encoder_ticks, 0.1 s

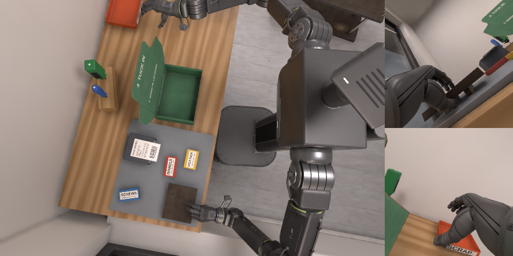R joints 19 61 -22 107 14 -41 70, 602 -363 1024, 58 13 -80, 79 -31 52, 68, tips 13 -1 104, 18 80 106, 4 80 106, -11 80 102, -23 78 91. L joints -5 72 -59 93 -102 -70 165, 399 391 857, 87 -13 -47, -47 7 -88, 24, tips 13 -18 104, 19 -53 105, 5 -55 105, -8 -34 55, -18 -33 50. Torso joints 770. Base. Camera 420 180 1865, -1 -13 -99, -100 -6 2
2265,2739,1793,3270,2210,1587,2848,68,13,-1,104,18,80,106,4,80,106,-11,80,102,-23,78,91,1986,2871,1378,3106,887,1253,3927,24,13,-18,104,19,-53,105,5,-55,105,-8,-34,55,-18,-33,50,770,0,0,2048

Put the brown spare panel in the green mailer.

2264,2740,1794,3271,2209,1587,2848,68,13,-1,104,18,80,106,4,79,106,-11,80,102,-24,81,89,1985,2875,1378,3112,889,1252,3924,20,13,-17,105,19,-48,105,5,-51,105,-8,-34,55,-18,-33,51,770,0,0,2048
